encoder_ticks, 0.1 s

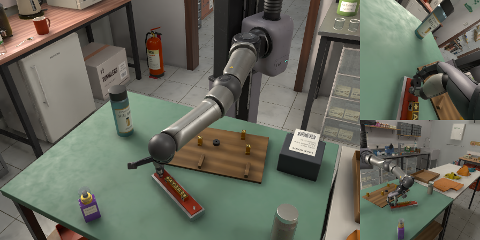R joints 88 53 -80 31 54 -107 124, 187 -649 40, 0 0 -100, -86 51 0, 19, tips 13 21 105, 21 53 106, 5 54 106, -9 36 46. Torso joints 678. Base. Camera 800 -1006 749, -65 47 -59, 62 79 -5
3047,2651,1132,2397,2662,831,3459,19,13,21,105,21,53,106,5,54,106,-9,36,46,678,0,0,2048

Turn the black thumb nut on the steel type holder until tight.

3051,2605,1119,2470,2647,878,3379,25,13,18,105,21,57,106,5,58,106,-9,36,46,678,0,0,2048
